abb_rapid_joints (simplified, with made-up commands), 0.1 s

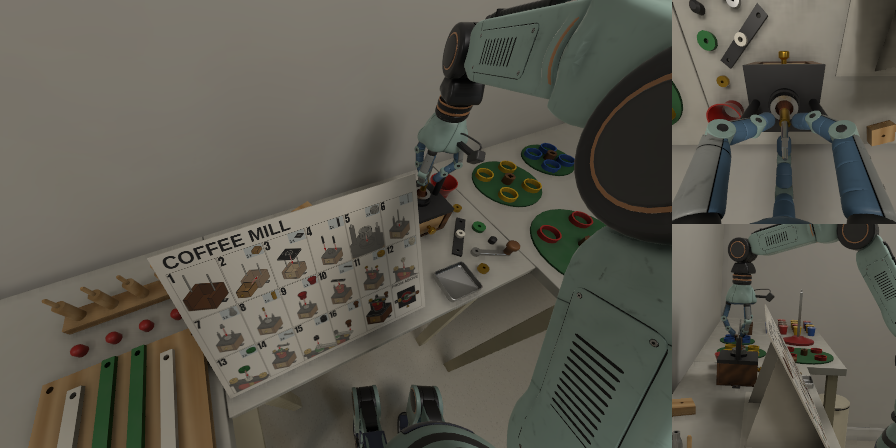R joints 1 15 82 0 72 -83, 500 -7 159, 0 0 -100, 13 99 0, 23, tips 0 -20 146, 16 10 145, -17 10 145. Torso joints 195. Camera 52 210 557, 61 0 -79, -1 -100 0
MoveAbsJ [0.9,15.4,81.9,0.1,72.3,-83.5], v10, fine, tool0;
g_MoveTo 23.3;
Set_thumb [0.0,-20.4,145.7];
Set_index [16.4,9.7,145.4];
Set_middle [-16.8,9.8,145.3];
Set_torso [195.4];

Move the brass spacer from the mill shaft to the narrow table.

MoveAbsJ [1.0,15.7,82.5,0.2,71.4,-83.7], v60, fine, tool0;
g_MoveTo 27.9;
Set_thumb [0.0,-22.1,146.4];
Set_index [19.0,11.4,146.2];
Set_middle [-18.6,11.4,146.1];
